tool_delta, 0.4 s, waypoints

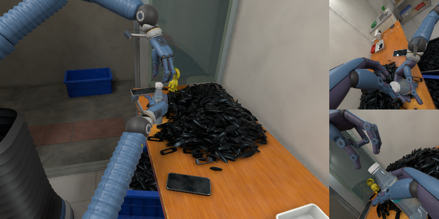R -33 451 806, -27 8 96, 96 -3 27, 28, tips 15 18 147, 23 67 142, 6 55 142, -11 58 137. L -5 343 783, 0 100 2, -67 -2 74, 51, tips 14 -10 144, 25 -76 143, 5 -76 143, -9 -31 70. Camera 617, 3 54 84, 100 -5 0

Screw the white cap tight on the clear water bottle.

R502499499500500500485t502523499i498481495m500496499r500499500 L499501498500500500503t500504500i499501499m501500499r500500500
